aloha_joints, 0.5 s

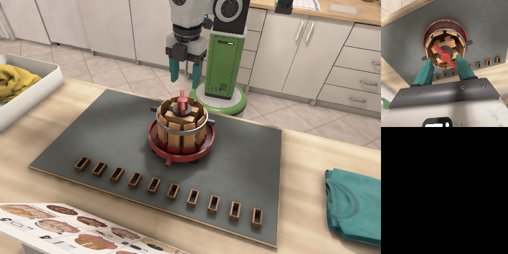R joints 65 109 -77 129 113 -88 78, 735 -41 250, 0 0 -100, 21 98 0, 56. Torso joints 383. Base. Camera 1292 97 614, -71 -15 -69, -24 97 5
[1.139, 1.899, -1.341, 2.257, 1.966, -1.532, 1.362, 0.60, 0.383, 0.000, 0.000, 0.000]

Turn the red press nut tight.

[1.186, 1.895, -1.189, 2.316, 2.066, -1.615, 1.417, 0.60, 0.383, 0.000, 0.000, 0.000]
